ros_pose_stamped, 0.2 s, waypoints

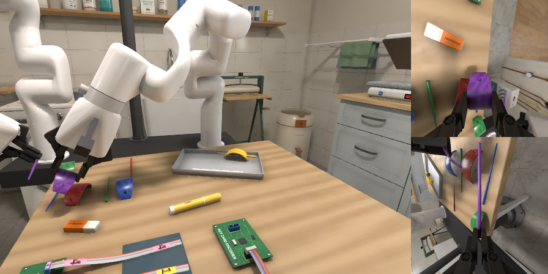R 392 -230 85, -17 68 -71, 18 -69 -70, 6. L 514 -96 92, 11 -52 -85, 14 -84 53, 39. Camera 1013 92 309, -93 21 -32, 22 98 0
right_pose: {position: {x: 0.3921, y: -0.2304, z: 0.0851}, orientation: {x: -0.917, y: -0.117, z: 0.042, w: 0.378}}
right_gripper: {position: 0.0056}
left_pose: {position: {x: 0.5138, y: -0.0957, z: 0.0924}, orientation: {x: 0.958, y: 0.081, z: 0.035, w: 0.273}}
left_gripper: {position: 0.0390}

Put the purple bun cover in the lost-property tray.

right_pose: {position: {x: 0.4020, y: -0.2275, z: 0.0851}, orientation: {x: -0.917, y: -0.117, z: 0.042, w: 0.379}}
right_gripper: {position: 0.0000}
left_pose: {position: {x: 0.5606, y: -0.1213, z: 0.0914}, orientation: {x: 0.933, y: 0.105, z: 0.046, w: 0.342}}
left_gripper: {position: 0.0003}
